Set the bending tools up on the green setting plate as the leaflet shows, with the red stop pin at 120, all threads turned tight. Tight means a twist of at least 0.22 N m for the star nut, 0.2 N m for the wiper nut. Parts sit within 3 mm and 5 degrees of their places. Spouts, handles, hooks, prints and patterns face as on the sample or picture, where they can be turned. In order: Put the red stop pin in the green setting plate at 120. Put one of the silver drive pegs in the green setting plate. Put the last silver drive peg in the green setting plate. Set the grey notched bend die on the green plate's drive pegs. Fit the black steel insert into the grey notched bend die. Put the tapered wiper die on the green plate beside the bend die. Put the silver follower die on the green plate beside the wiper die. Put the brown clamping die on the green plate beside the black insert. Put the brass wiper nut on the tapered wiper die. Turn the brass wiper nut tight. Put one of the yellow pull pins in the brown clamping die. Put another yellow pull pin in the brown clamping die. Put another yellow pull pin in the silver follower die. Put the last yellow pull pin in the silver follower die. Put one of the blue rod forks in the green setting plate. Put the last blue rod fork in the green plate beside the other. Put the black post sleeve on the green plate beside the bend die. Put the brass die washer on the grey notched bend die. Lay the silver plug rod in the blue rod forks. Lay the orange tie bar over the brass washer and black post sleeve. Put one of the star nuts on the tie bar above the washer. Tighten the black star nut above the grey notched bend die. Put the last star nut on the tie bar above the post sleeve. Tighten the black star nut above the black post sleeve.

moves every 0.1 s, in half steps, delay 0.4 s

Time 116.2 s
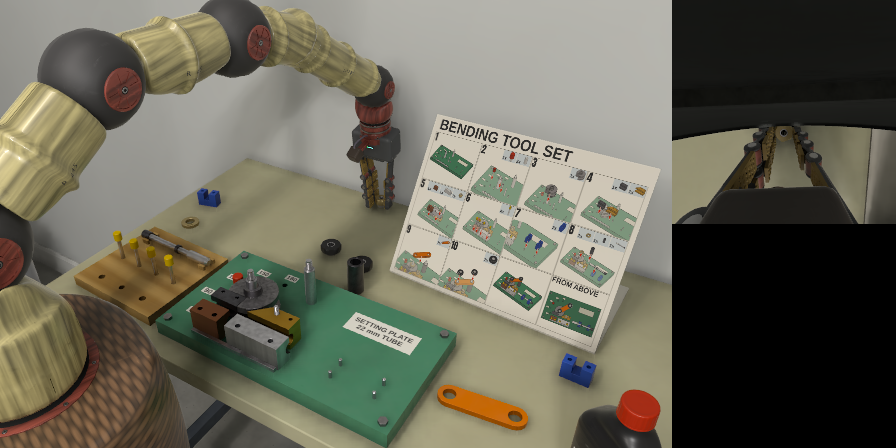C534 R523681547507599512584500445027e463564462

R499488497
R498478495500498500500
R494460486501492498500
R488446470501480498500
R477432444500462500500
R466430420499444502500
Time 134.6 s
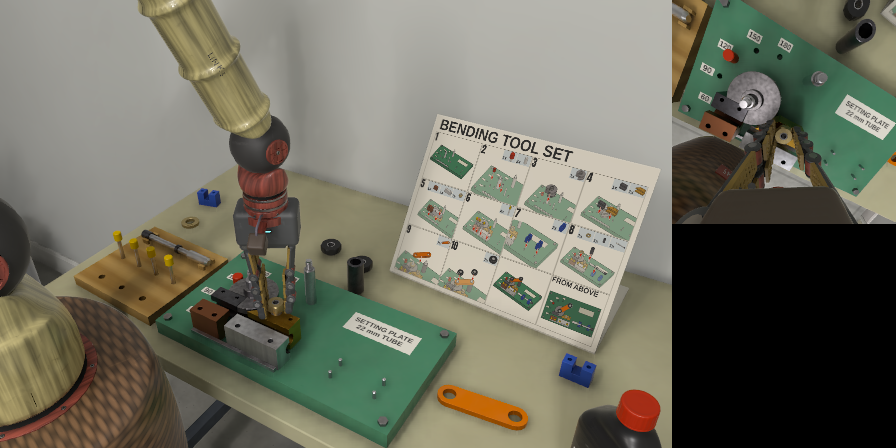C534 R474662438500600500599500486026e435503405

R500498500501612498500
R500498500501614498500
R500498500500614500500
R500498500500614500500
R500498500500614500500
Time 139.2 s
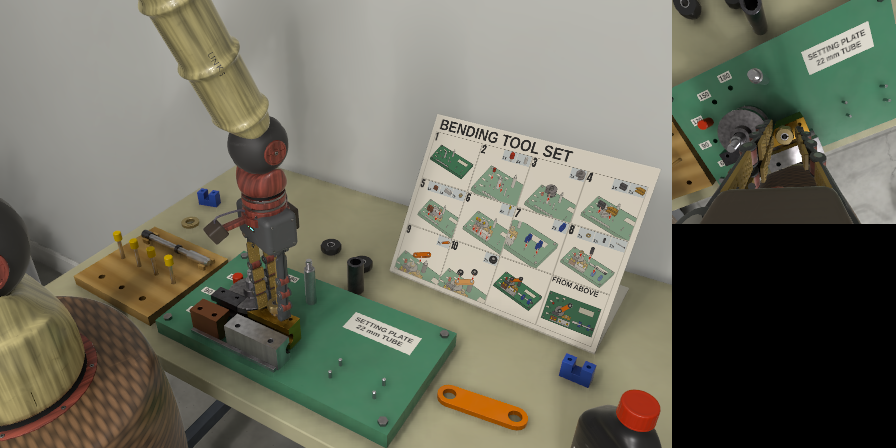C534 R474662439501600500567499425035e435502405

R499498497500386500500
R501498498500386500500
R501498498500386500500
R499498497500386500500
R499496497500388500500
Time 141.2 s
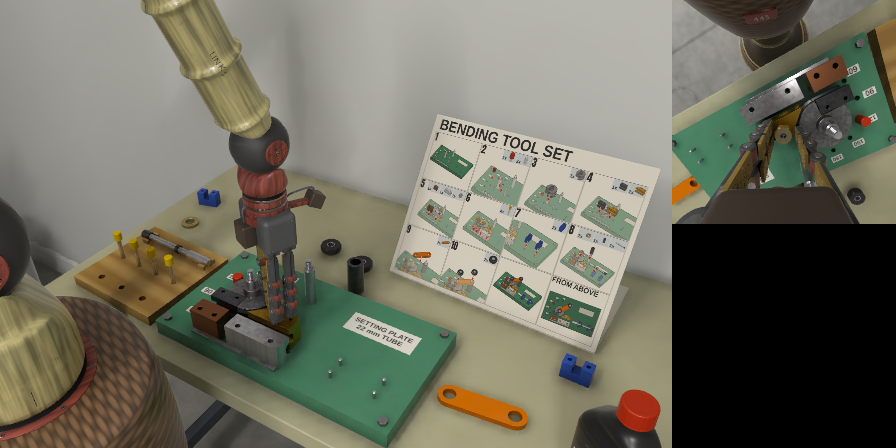C534 R474662439500600499447501585035e436502406

R499498497
hold
hold
hold
hold
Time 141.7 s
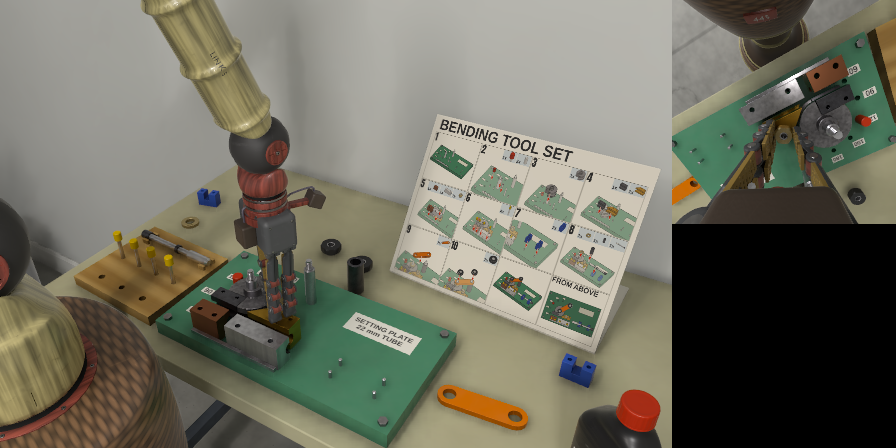C534 R474662438500600499447501585027e436502406

hold
hold
R499498497500530500500
R499498497500562500500
R499498497500588500500
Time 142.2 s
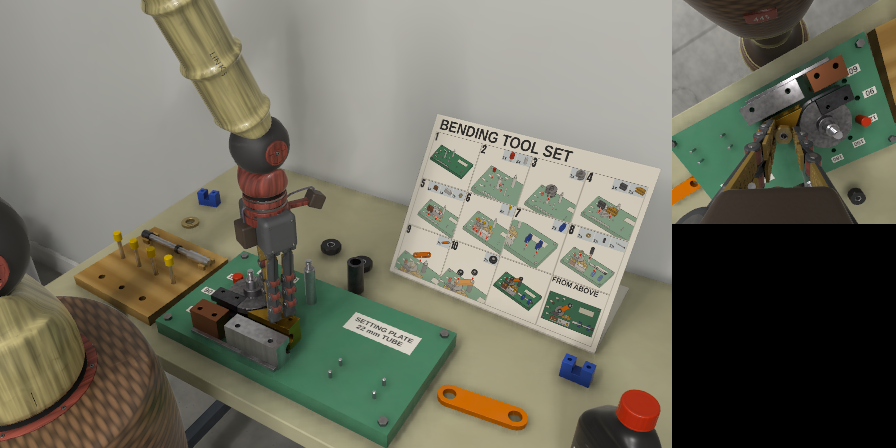C534 R474662438500600499447501585026e436502406

R499498497501604498500
R499498497501612498500
R499498497500614500500
R498498499500614500500
R498498499500614500500
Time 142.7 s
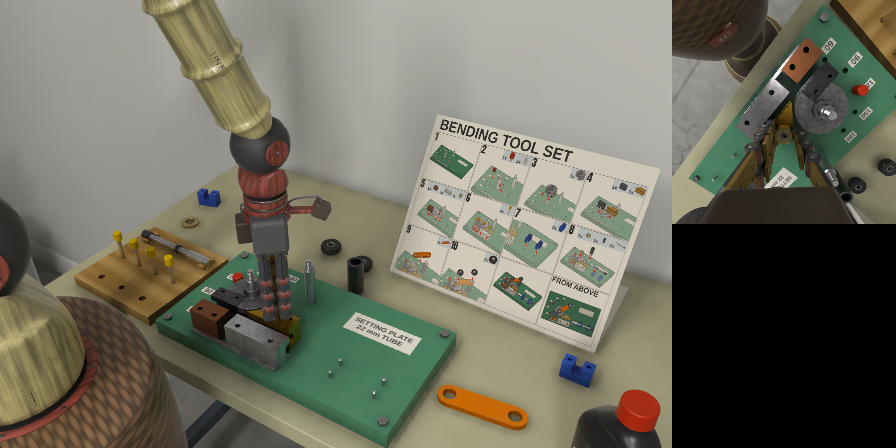C534 R474663438500600499493501600026e436502406

R498498499500612500500
R498498499501612498500
R498498499501614498500
R498498499501614498500
R500498500501614498500
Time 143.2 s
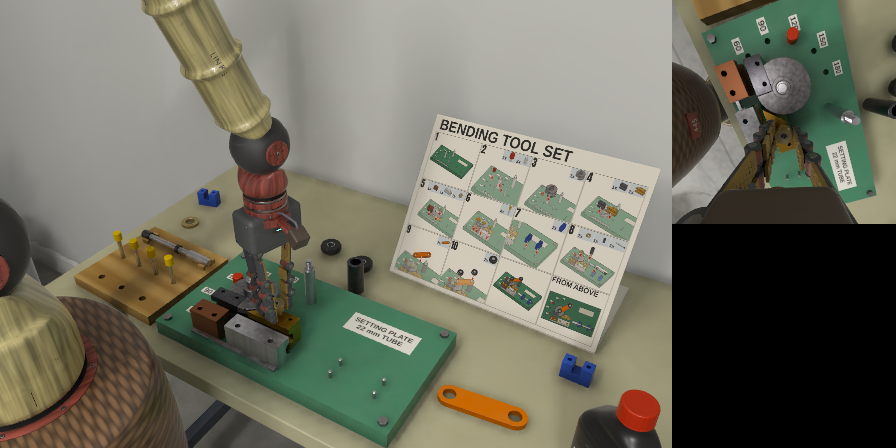C534 R474663438500600499583500556026e436502406

R500498500501614498500
R500498500501614498500
R500498500501614498500
R500498500501614498500
R500498500501614498500
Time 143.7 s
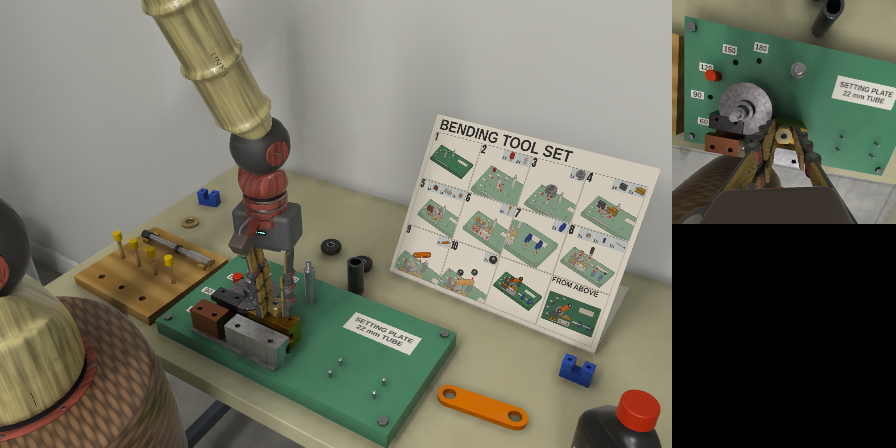C534 R474663438500600499586500448026e436502406

R500498500499614497500
R500498500499614497500
R500498500500614500500
R501498498500614500500
R501498498500614500500
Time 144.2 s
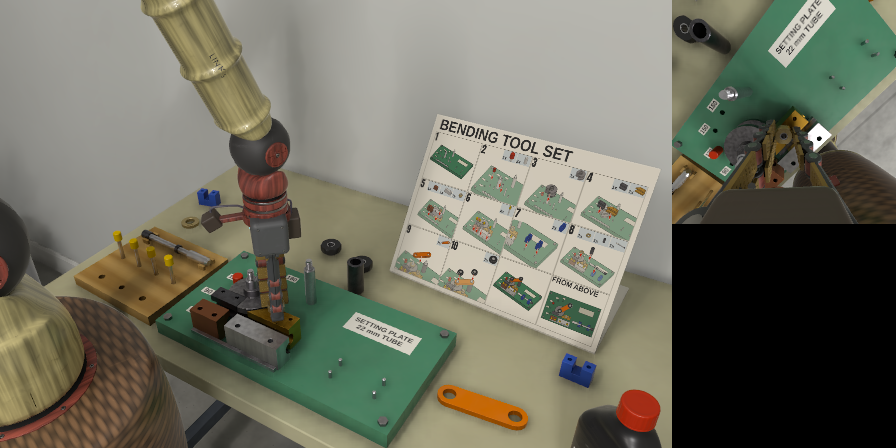C534 R474663438500600500498500400026e436502406

R501498498500614500500
R501498498500614500500
R501498498500614500500
R501500498498614499500
R501500498498610499500
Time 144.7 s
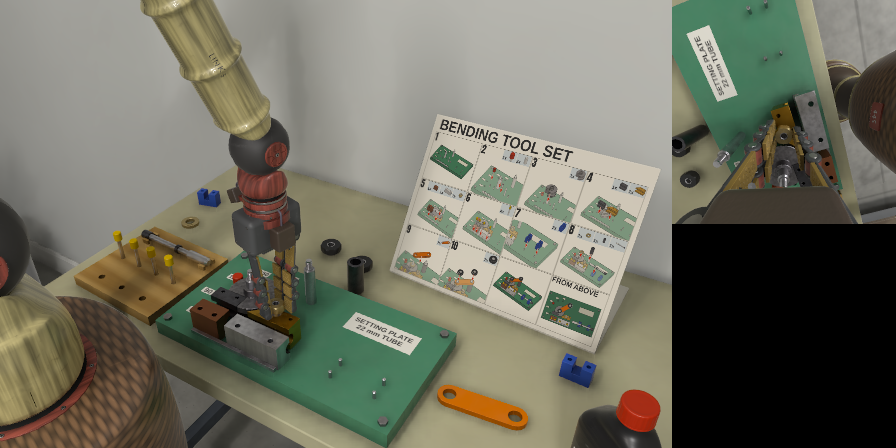C534 R474663438500600500413500451026e436502406

R501500498500596500500
R499500497501578498500
R499500497501546498500
hold
hold
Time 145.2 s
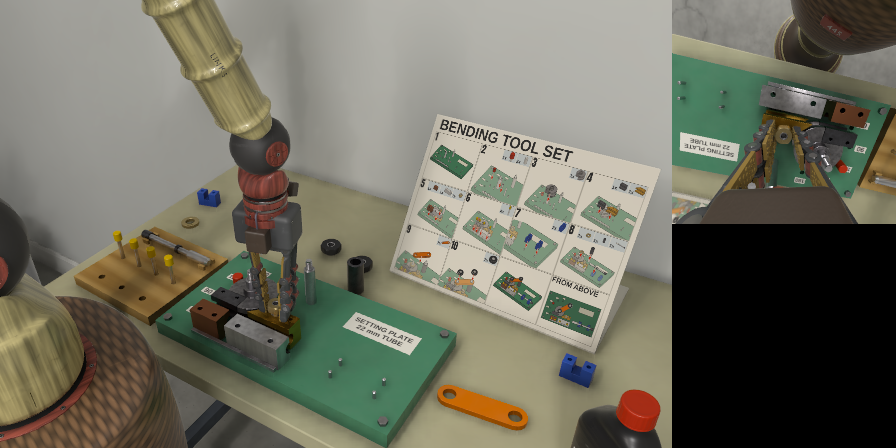C534 R474663438500600500411500546026e436502406

hold
R499500497500500500510
R499500497500500500509
hold
hold
hold
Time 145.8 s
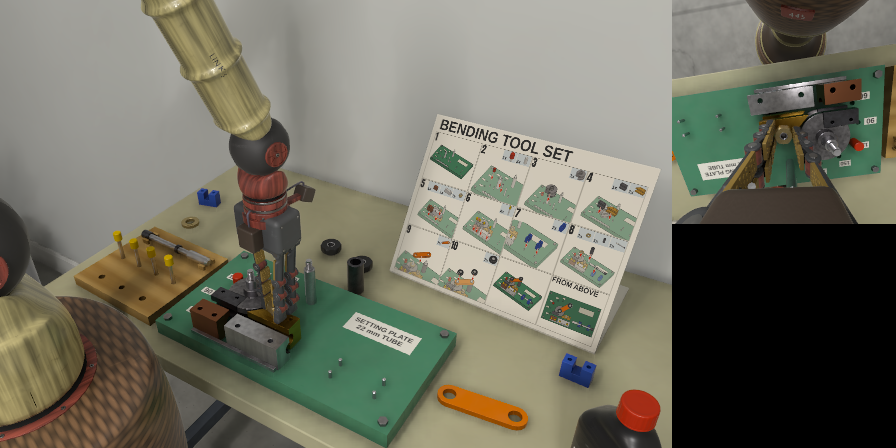C534 R474663438500600500423500563026e436502406

hold
R499496497500482500500
R499496497500454500500
R501496498500426500500
R501498498500404500500
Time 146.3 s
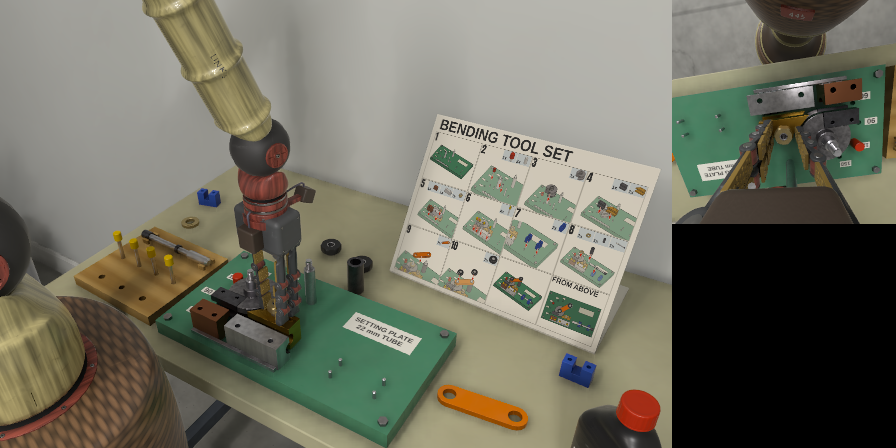C534 R474663439500600500423500563035e436503406

R499498497500392500500
R499496497500386500500
R500496496500386500500
R500498496502386501500
R499498497501386503500
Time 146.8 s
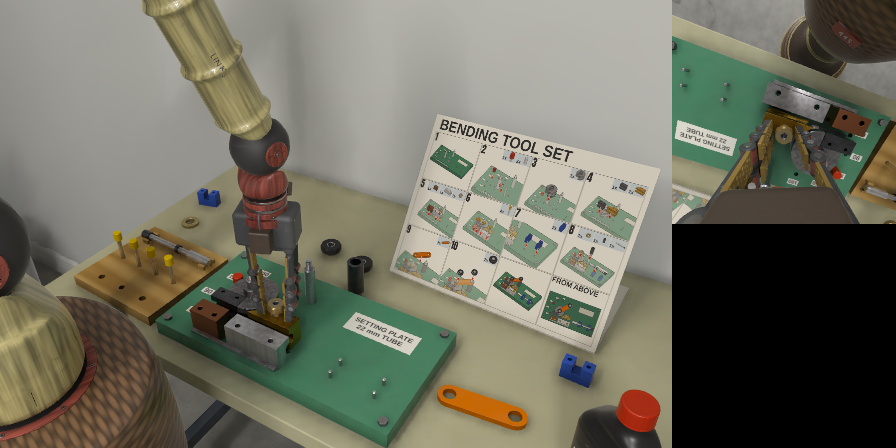C534 R474663439500600499400500499035e436503406

R501498498500386500500
R501498498500388500500
R497496496500388500500
R499496497500386500500
R499498497500386500500
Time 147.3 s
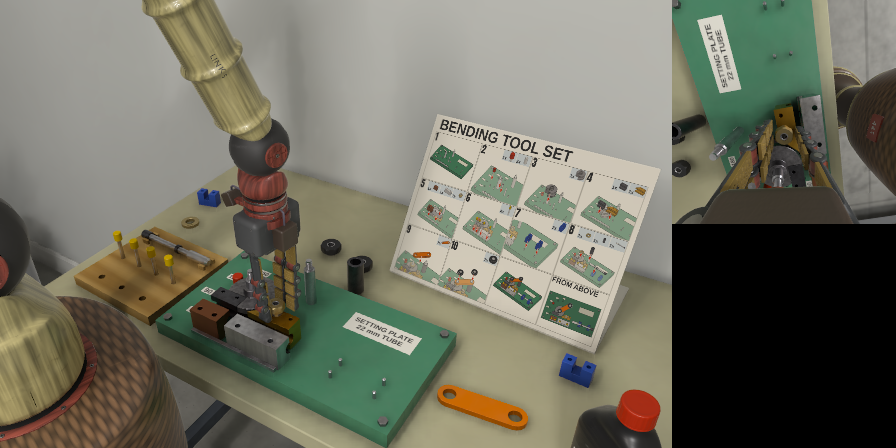C534 R474663439500600500451500413035e436502406

R501498498500386500500
R501496498500386500500
R500496496500386500500
R500498496499388502500
R499498497500388500500
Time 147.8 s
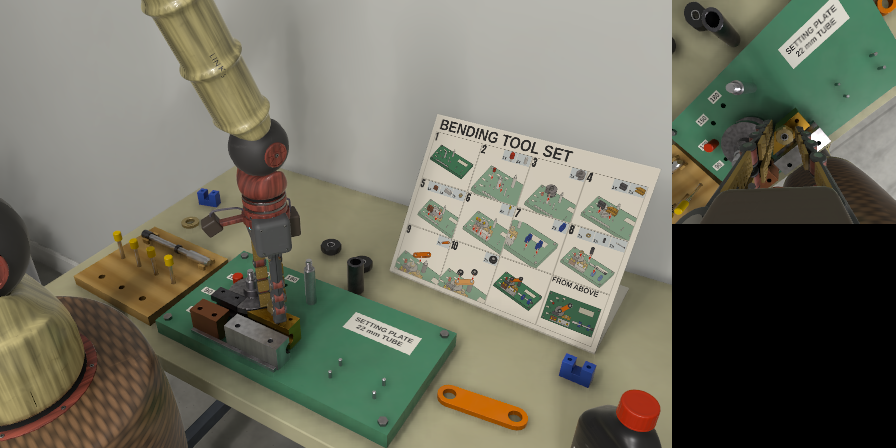C534 R474663438501600500541500409035e436502406

R501498498500386500500
R499496497500386500500
R499496497500386500500
R499498497500386500500
R501498498500386500500
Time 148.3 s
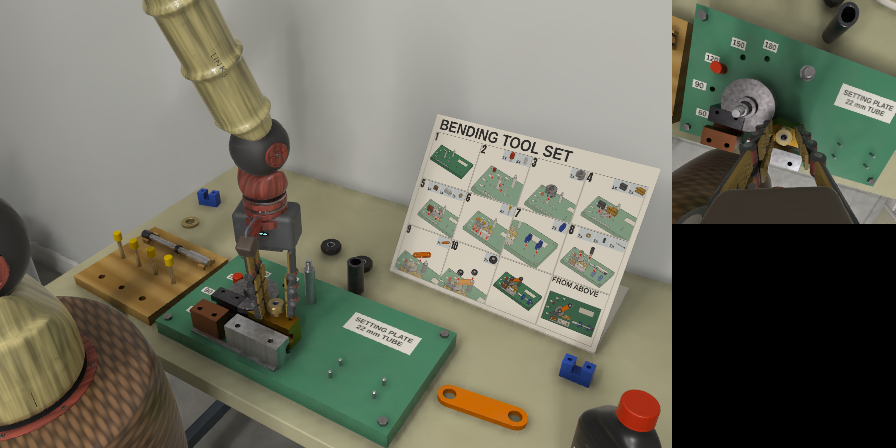C534 R474663438500600500599500489035e436502406

R501496498500388500500
R501496498500388500500
R499498497500386500500
R499498497499386502500
R499498497499396502500
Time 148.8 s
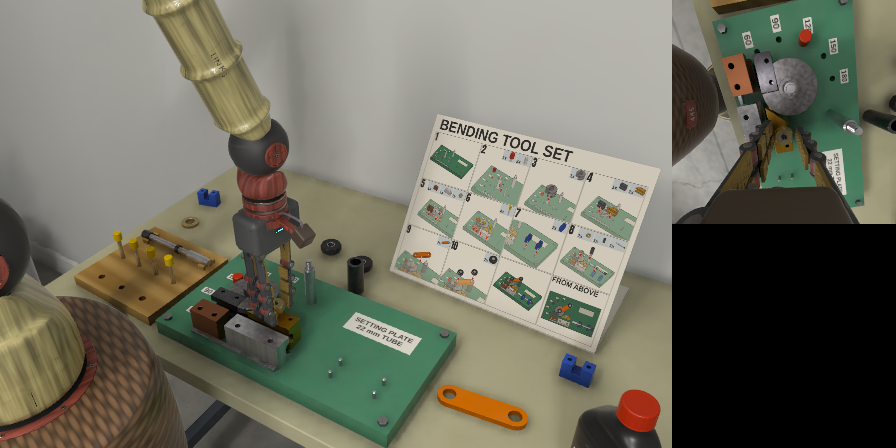C534 R474663438501600500559500580035e437502407

R499496497502412501500
R499496497502438501500
R499496497500470500500
hold
hold
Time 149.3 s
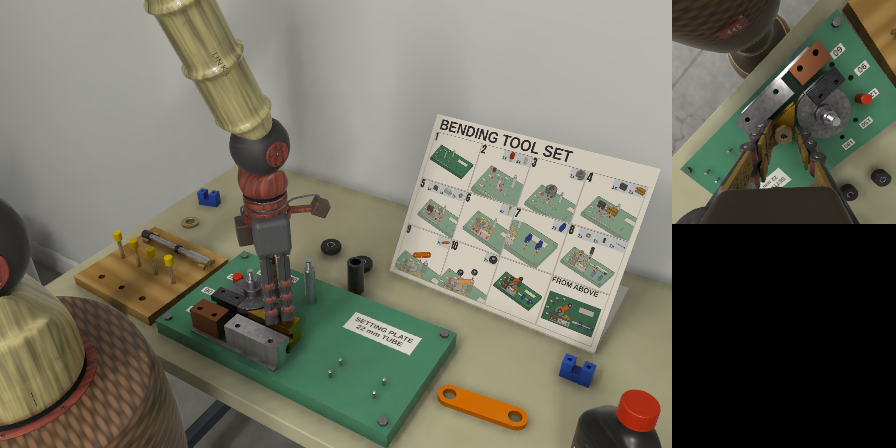C534 R474663438500600499465501594035e437502407

R501498498500502500465
hold
Re484514483
hold
hold
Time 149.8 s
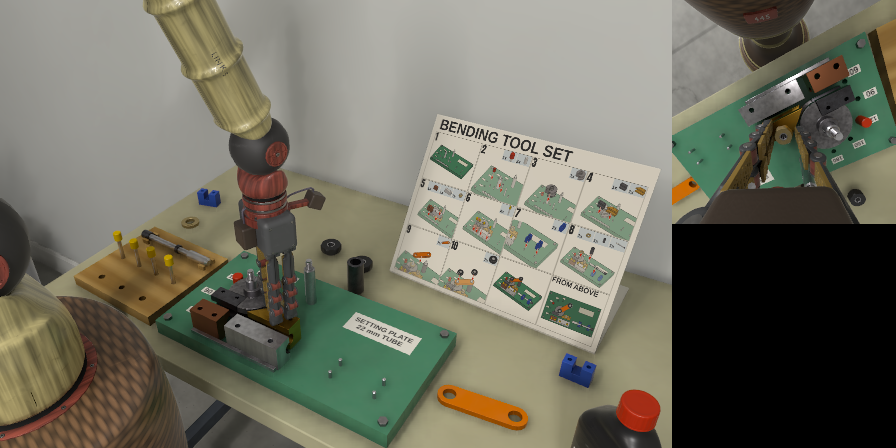C534 R474663439500600499447501585035e437502407

hold
hold
hold
hold
hold
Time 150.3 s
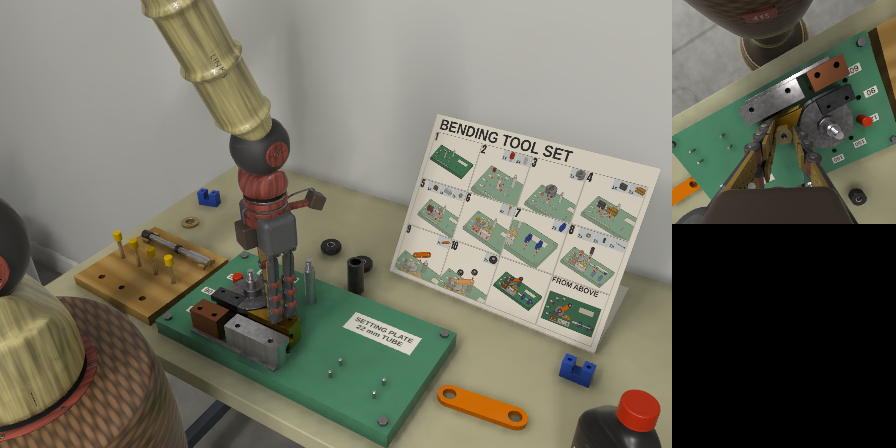C534 R474663439500600499448501585027e436503406

hold
hold
R497496496500528500500
R497496496500562500500
R497496496500590500500
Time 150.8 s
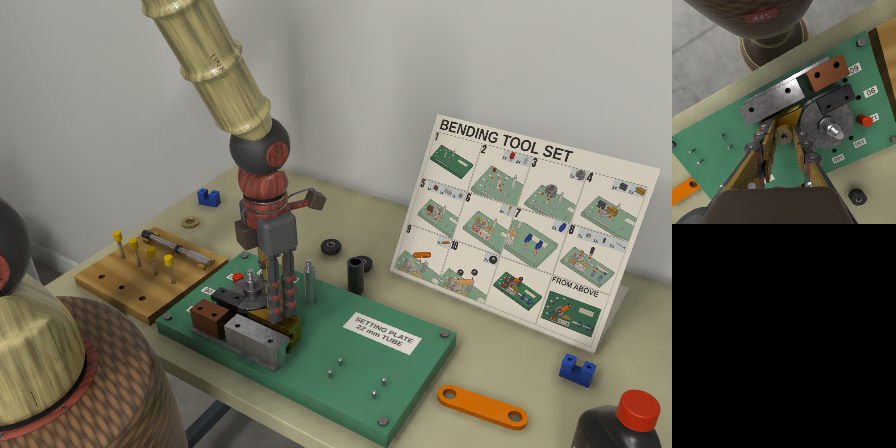C534 R474663439500600499448501585026e436503406

R497498496501606498500
R496498498501612498500
R496498498500614500500
R498498499502614501500
R498498499502614501500
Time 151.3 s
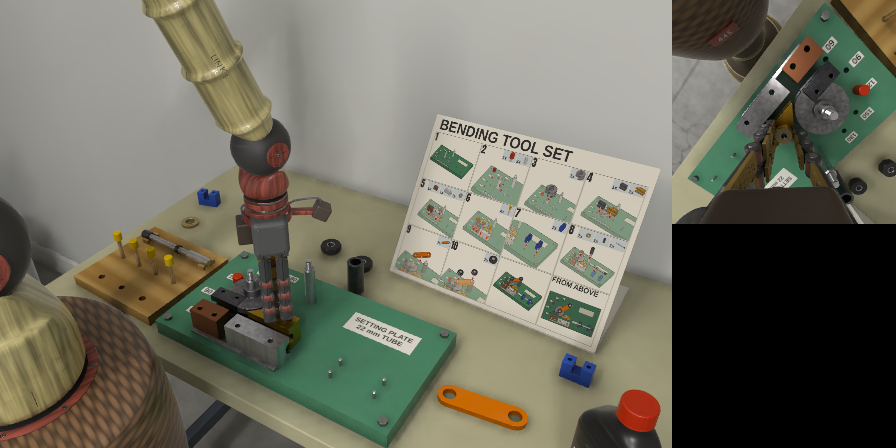C534 R474663438500600499504500600026e436503406

R498498499502616501500
R497498501500616500500
R497498501501614498500
R499498502501614498500
R499498502501614498500
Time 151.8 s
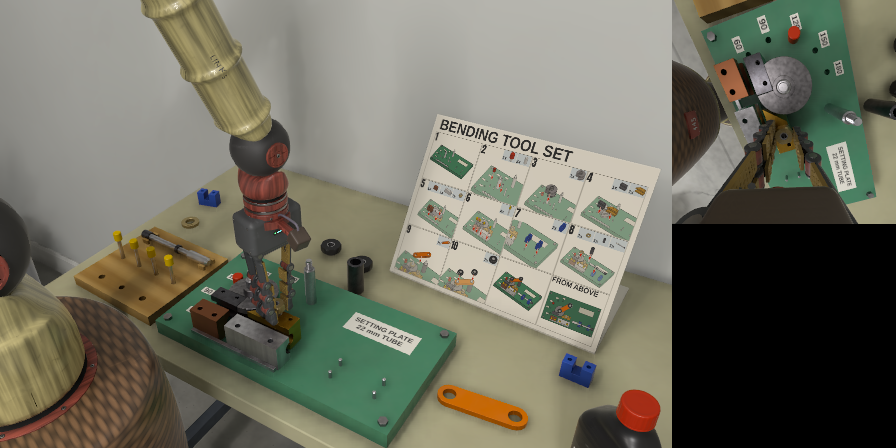C534 R474663438500600499582500557026e436503406

R500498500501616498500
R500498500501616498500
R502498501501614498500
R502498501501614498500
R502498501501614498500
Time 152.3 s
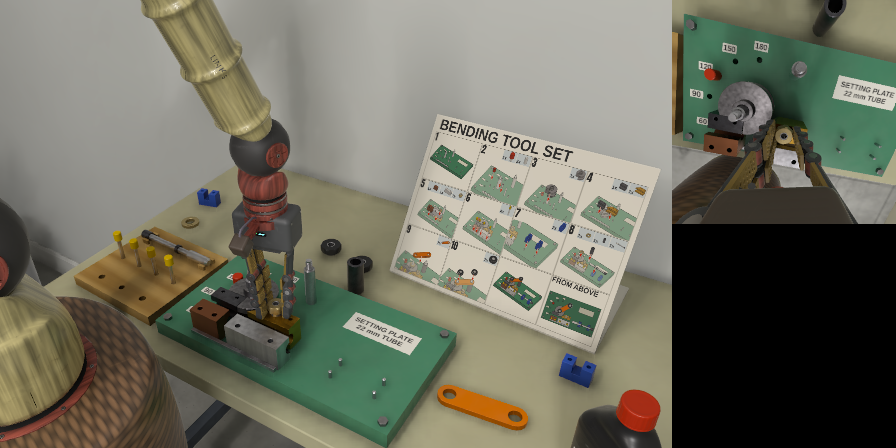C534 R474663438500600499591500458026e436503406

R502498501499614497500
R503500499499614497500
R503500499499614497500
R503500499501614498500
R501500498501614498500
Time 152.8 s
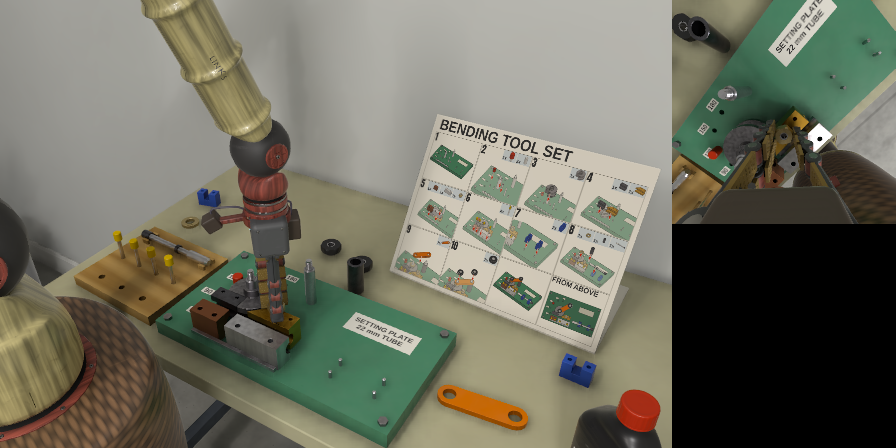C534 R474663438499600500509500400026e436503406

R502500496500616500500
R502500496501616498500
R502500496501616498500
R501500498500616500500
R501498498500614500500
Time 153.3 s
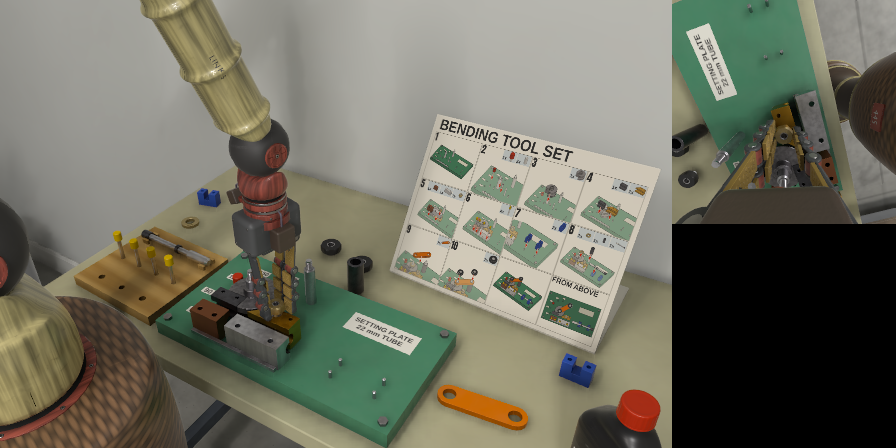C534 R474663439500600500419500441026e436503406

R499498497500600500500
R501498498501580498500
R501498498500548500500
hold
hold
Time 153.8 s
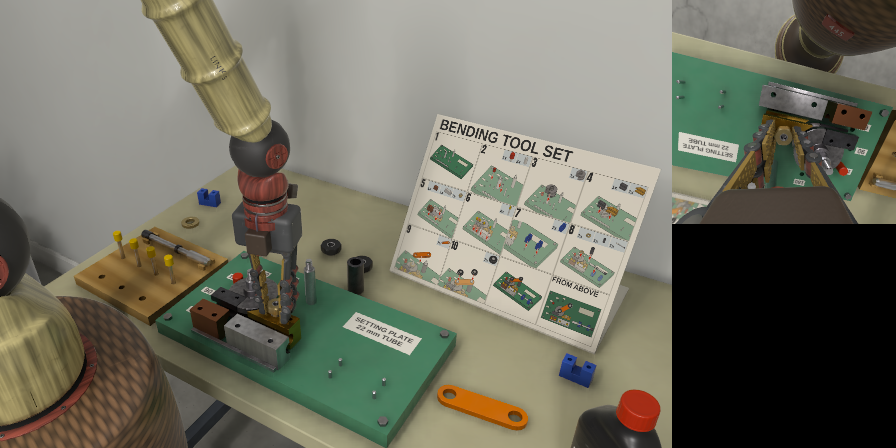C534 R474664438501600500408501538027e436503406

hold
R499498497500500500510
R499498497500500500509
hold
hold
hold
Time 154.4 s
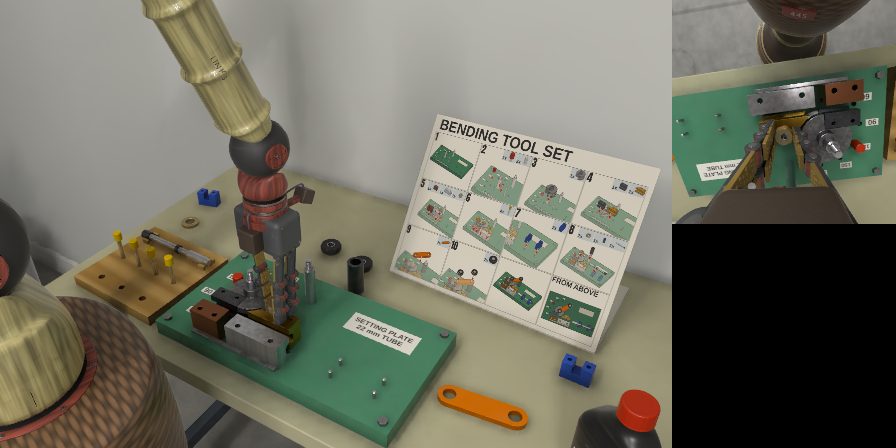C534 R474664438500600500422500563026e436503406

hold
R499498497500480500500
R499498497500446500500
R499498497500414500500
R499498497500396500500
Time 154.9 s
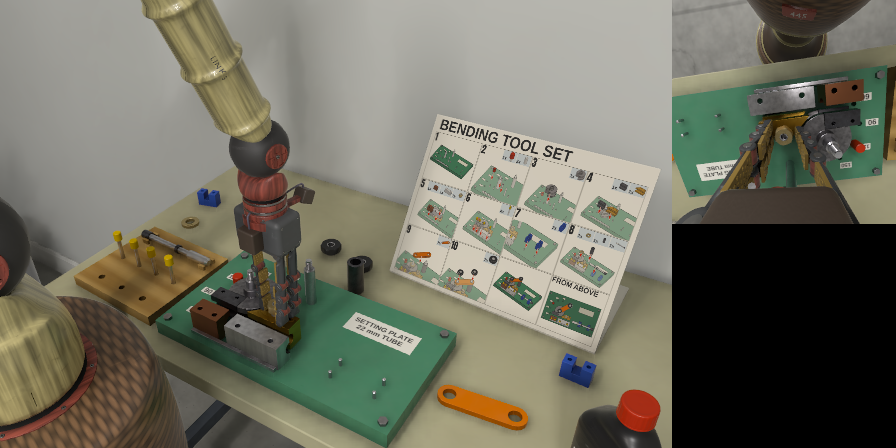C534 R474664438500600500422501563035e436503406

R500498496500390500500
R500498496500388500500
R499498497501386503500
R501498498500386500500
R501496498500386500500
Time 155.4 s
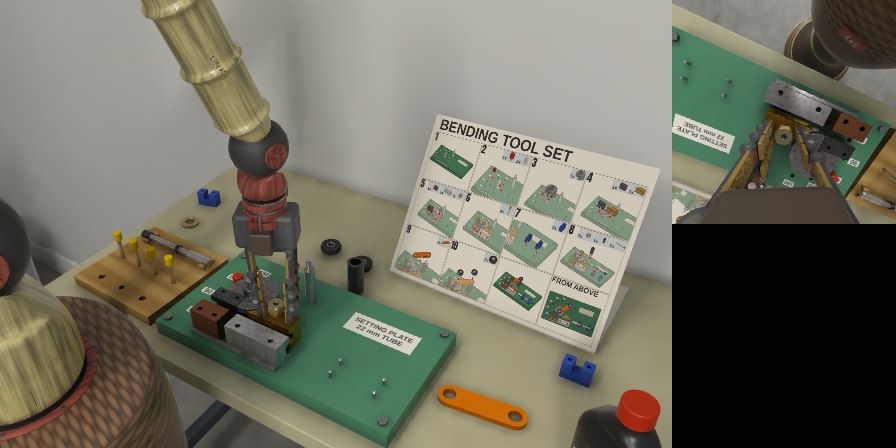C534 R474664439501600500400501502035e436503406

R499498497500386500500
R501498498500386500500
R500498496500386500500
R499498497499386502500
R499498497499388502500
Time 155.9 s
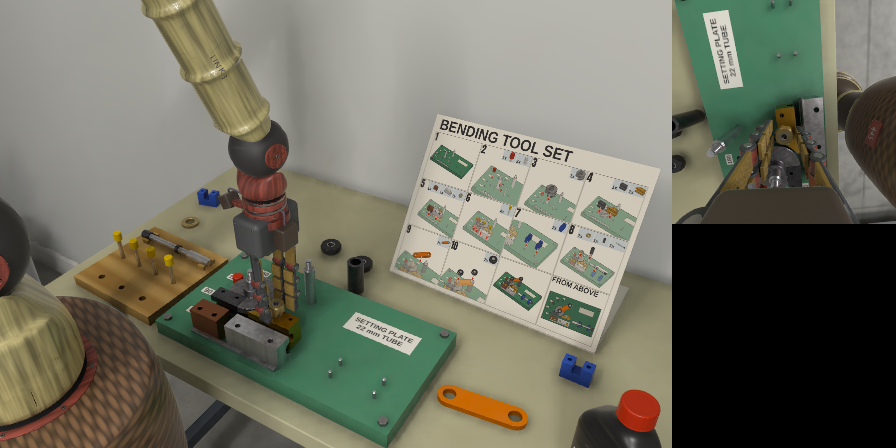C534 R474664439501600500456500410035e436503406

R499498497500388500500
R499498497502386501500
R499498497500390500500
R500498496500400500500
R499498497500428500500
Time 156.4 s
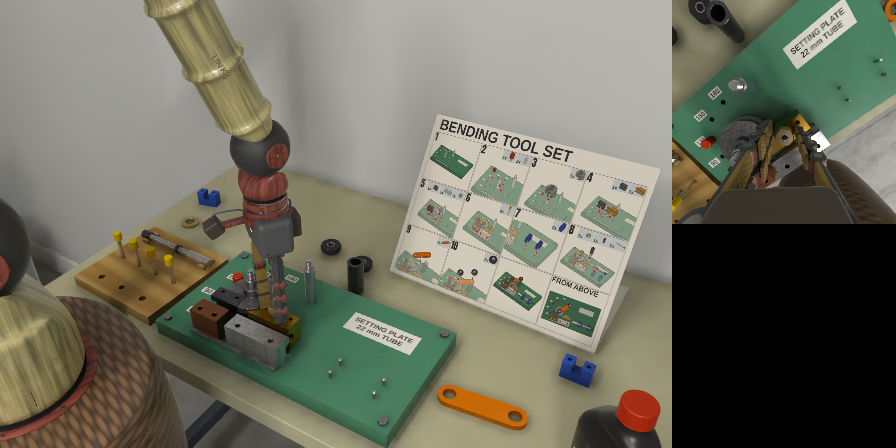C534 R474664439500600499546499411035e437503407

R499498497500466500500
R499498497500490500500
hold
R500498496500500500465
hold
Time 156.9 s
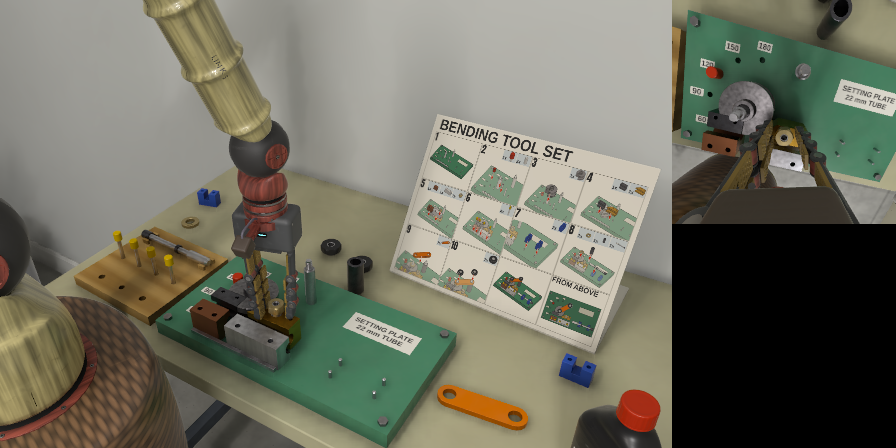C534 R474664439500600500597500474035e437503407

hold
hold
hold
hold
hold
hold
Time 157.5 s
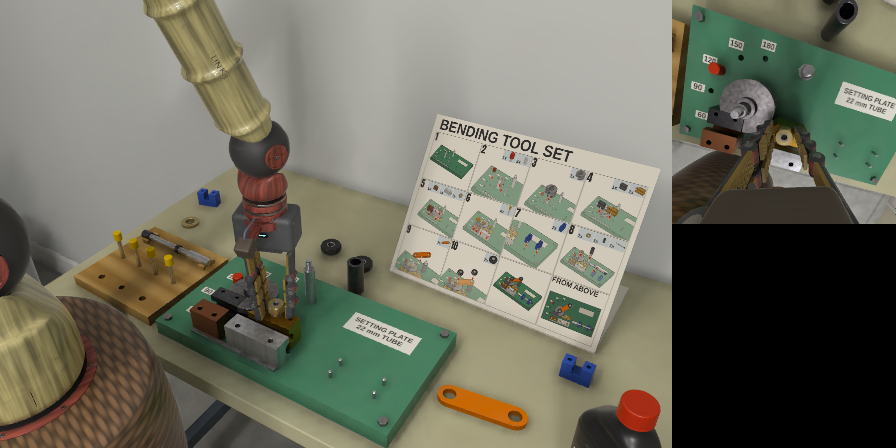C534 R474664438500600500597500476030e437503407

hold
hold
hold
hold
R498498499500544500500
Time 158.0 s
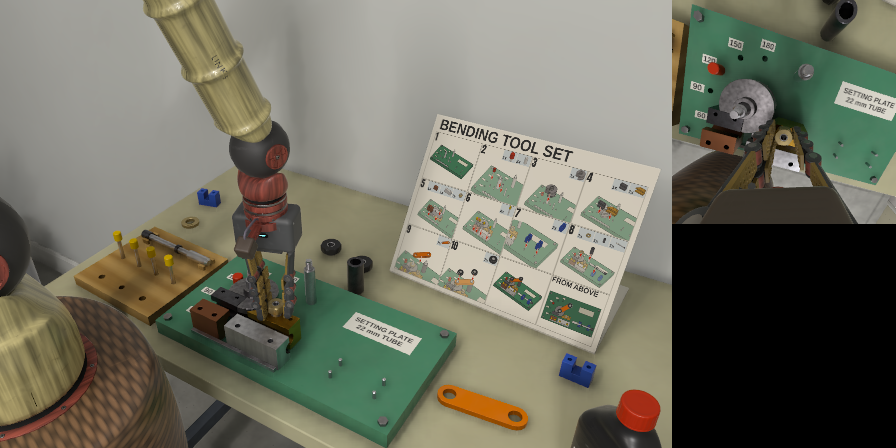C534 R474664438500600500597500476026e437503407

R498498499500588500500
R499498497500610500500
R498498499501614498500
R500500500501614498500
R500500500501606498500
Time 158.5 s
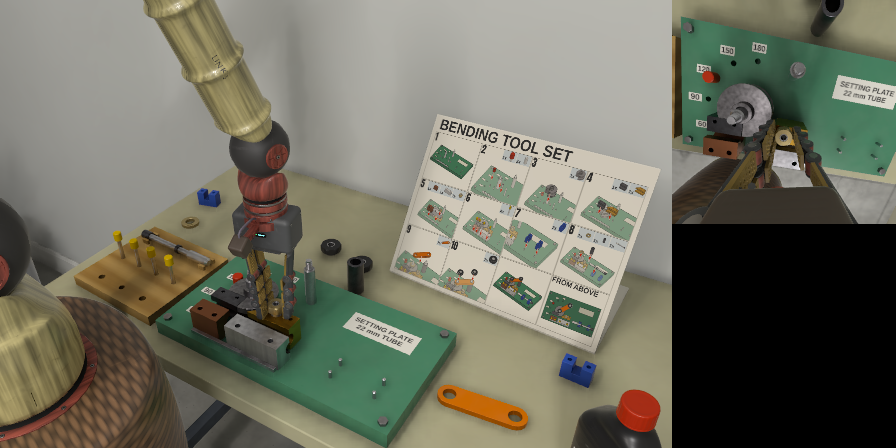C534 R474664438500600499590500457027e437503407

R502500501501568498500
hold
R500500500500506500500
hold
hold
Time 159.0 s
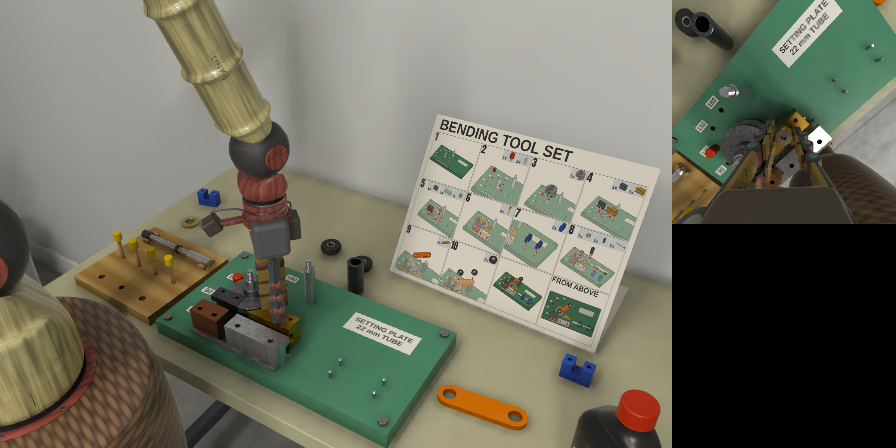C534 R474664438500600500518500402027e437503407

R500500500500530500500
R500500500500560500500
R501500498501574498500
R503500499501570498500
R501500498500546500500
R500500500500518500500
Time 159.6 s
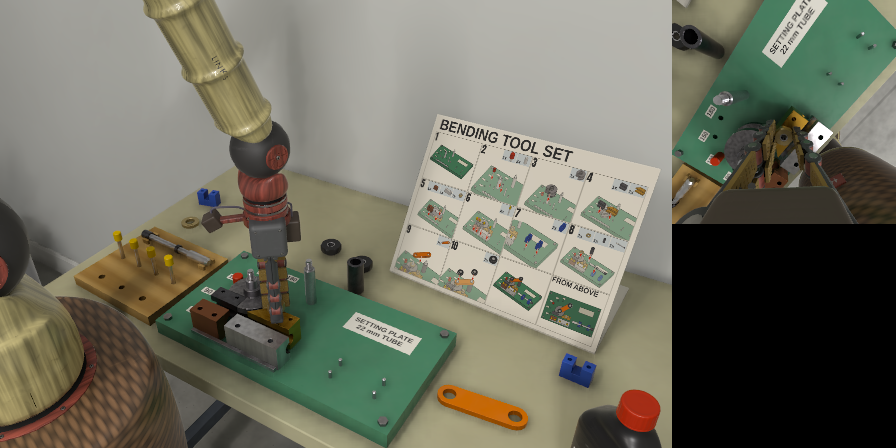C534 R474664438500600499500499400026e437503407

hold
hold
R500500500501532498500
R500500500501560498500
R500500500500572500500
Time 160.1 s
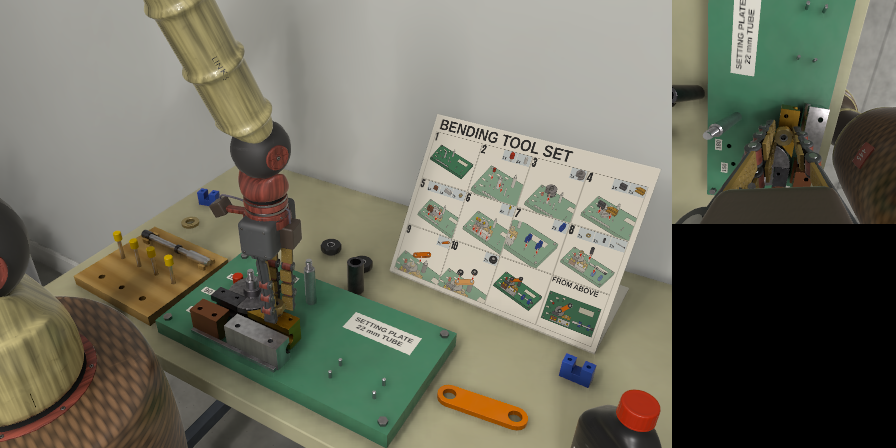C534 R474664438500600500463500407026e437503407

R501500498500570500500
R501500498501546498500
R502500496501520498500
R501500498500506500500
hold
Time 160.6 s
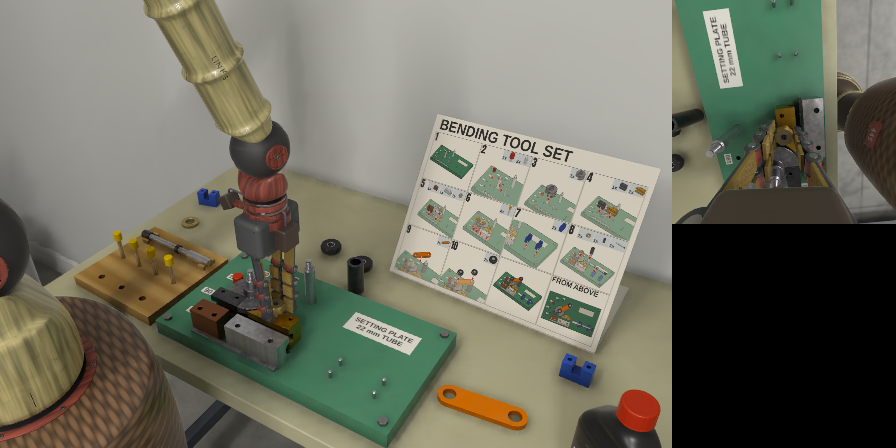C534 R474664438500600499435499424027e437503407

R501500498500502500510
hold
hold
hold
hold
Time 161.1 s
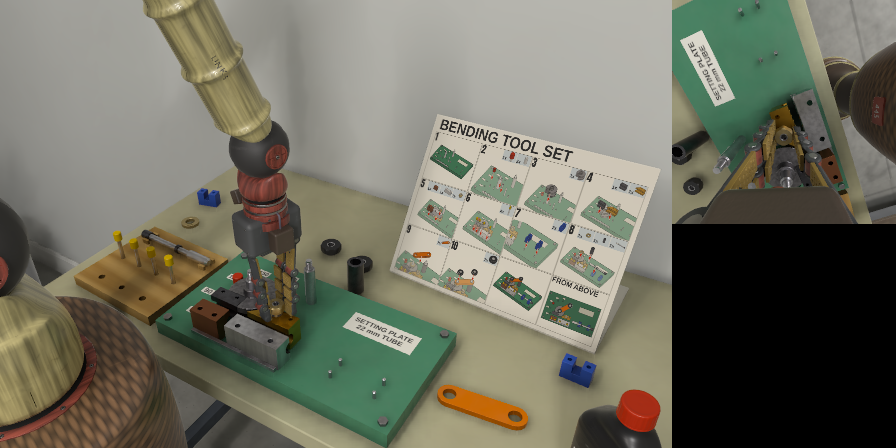C534 R474664438500600499421500439026e437503407

hold
hold
hold
R499490497
R499476497
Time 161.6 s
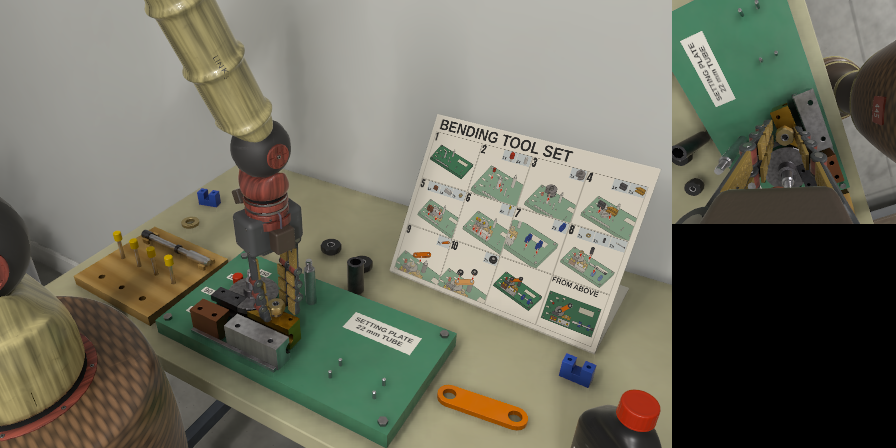C534 R474664439500600499420500440036e437503407

R498452499
R493434501500498500491
R481430511502494501500
R463440524500490500500
R444460541500486500500
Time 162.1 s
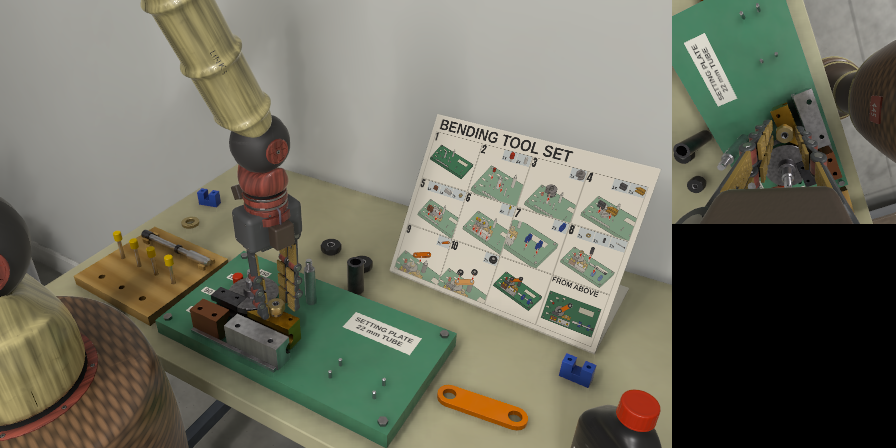C534 R474661438500600499420500440036e436502406

R423480555500482500500
R413494562501480503500
R408498563501480503500
R408500563501478503500
R406500563501478503500
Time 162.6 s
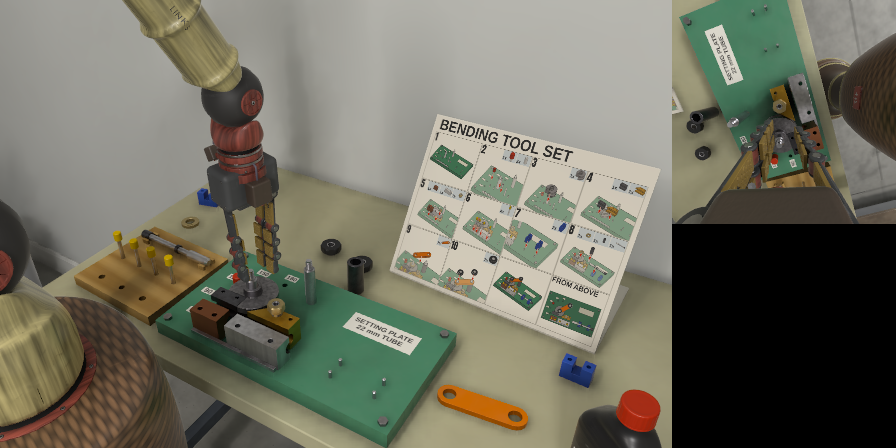C534 R465647445501600499425501433030e423494399

R406502563503478504500
R408504564503478504500
R408508564503478504500
R408514564501478503500
R408520564501480503500
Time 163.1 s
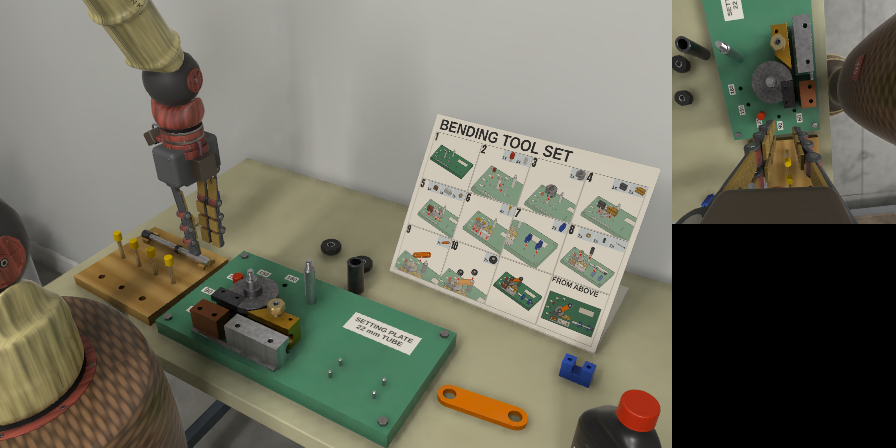C534 R441647463502600499440500420027e416494405

R408522563503480504500
R408522564503478504500
R409522562501478503500
R419522555501480503500
R433520545501484503500
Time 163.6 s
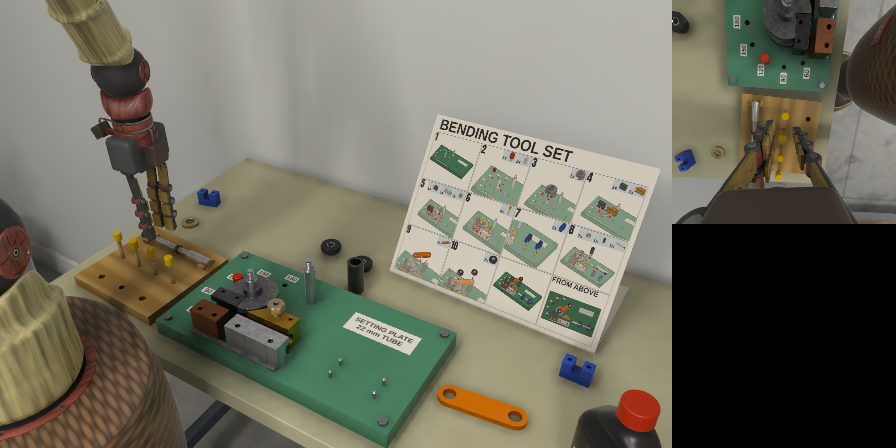C534 R417651480502600499456500410027e408498417

R457512528503490504500
R478506513504494502500
R492500503
Re501522494
hold
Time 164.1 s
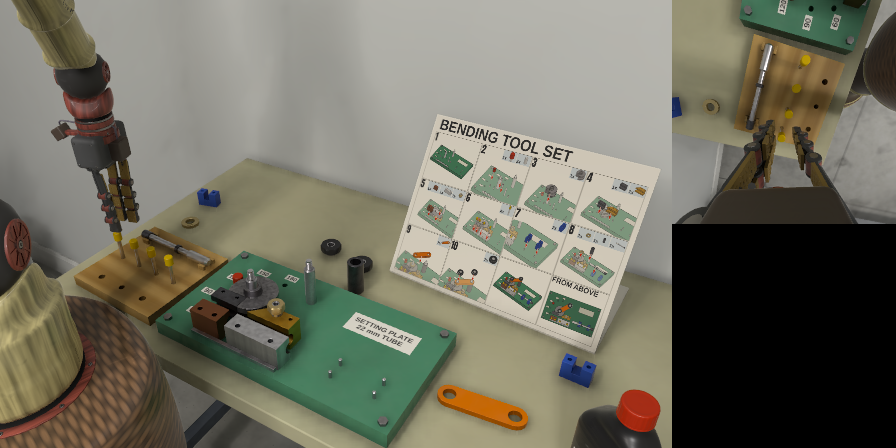C534 R395657496501600499473499404027e399505432

hold
R498506499
R497514501
R498526499
R499532497500500500473
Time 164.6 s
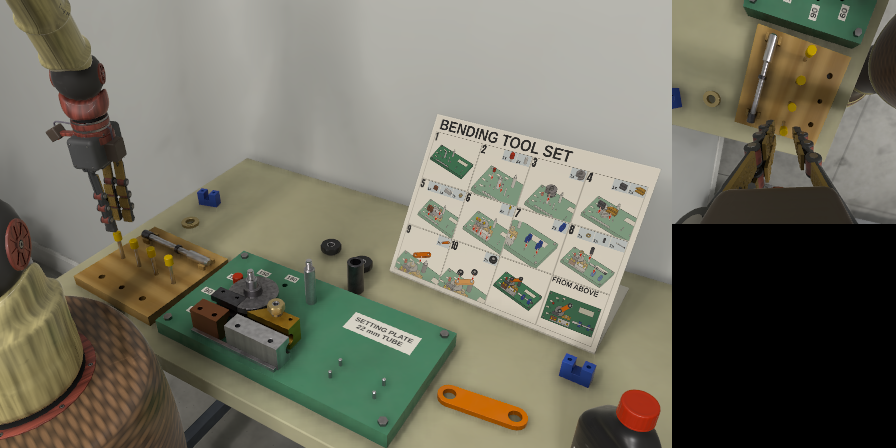C534 R394657496501600500474500403027e398507431

R499530497
R499518497
R500506496
hold
hold
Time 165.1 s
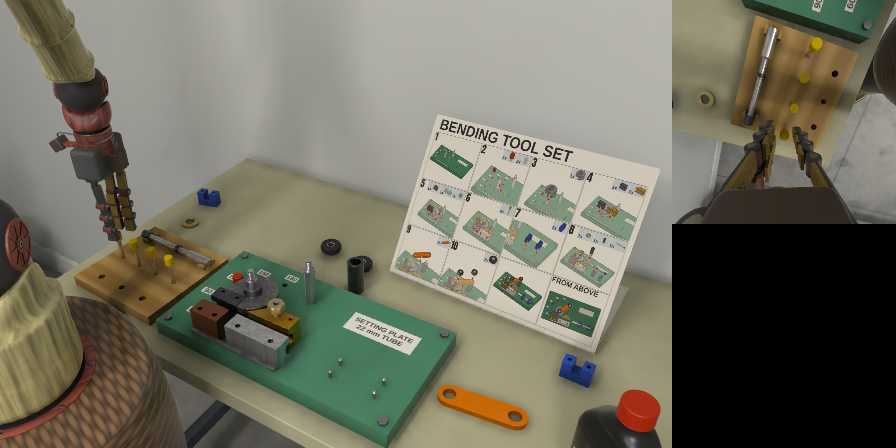C534 R394663497501600500474500403027e398510435

hold
hold
R501488498
R499476497
R499454497
